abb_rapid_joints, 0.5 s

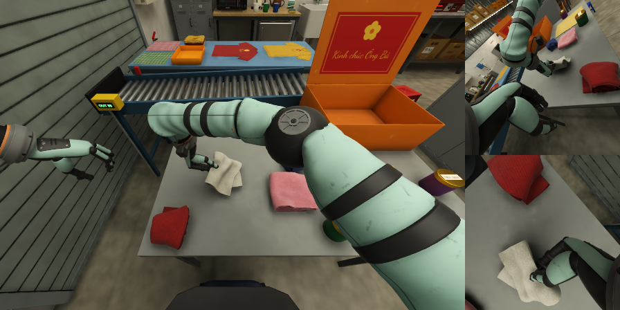R joints 117 2 -98 49 143 -110 16, 499 67 62, -3 -82 -58, 2 58 -82, 1, tips 13 25 105, 18 40 105, 4 38 105. L joints 69 120 -55 129 140 -50 -15, 414 315 168, 0 0 -100, -64 77 0, 26, tips 13 -20 104, 17 -59 105, 3 -59 105. Torso joints 149. Base. Head 0 36. Camera 212 3 474, 64 0 -77, 0 -100 0
T_ROB_R: MoveAbsJ [116.6,2.0,-98.2,49.2,142.6,-110.2,15.5], vmax, fine, tool0;
T_ROB_R: g_MoveTo 1.4;
T_ROB_R: Set_thumb [12.8,24.9,105.1];
T_ROB_R: Set_index [17.8,39.7,104.7];
T_ROB_R: Set_middle [3.5,38.0,104.8];
T_ROB_L: MoveAbsJ [68.8,120.0,-55.1,129.1,140.0,-49.9,-15.3], vmax, fine, tool0;
T_ROB_L: g_MoveTo 26.5;
T_ROB_L: Set_thumb [13.0,-19.6,104.2];
T_ROB_L: Set_index [17.5,-58.5,105.2];
T_ROB_L: Set_middle [3.2,-58.8,105.3];
Set_torso [149.3];
Set_base [0.0,0.0,0.0];
Set_head [0.1,35.6];

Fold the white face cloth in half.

T_ROB_R: MoveAbsJ [116.4,1.0,-98.4,48.0,142.8,-110.9,15.2], vmax, fine, tool0;
T_ROB_R: g_MoveTo 0.4;
T_ROB_R: Set_thumb [18.8,68.9,80.0];
T_ROB_R: Set_index [13.9,13.5,88.0];
T_ROB_R: Set_middle [5.5,25.0,96.1];
T_ROB_L: g_MoveTo 26.8;
T_ROB_L: Set_thumb [12.9,-19.7,104.2];
T_ROB_L: Set_index [17.4,-59.0,105.2];
T_ROB_L: Set_middle [3.3,-58.7,105.4];
Set_base [-0.1,0.0,0.0];
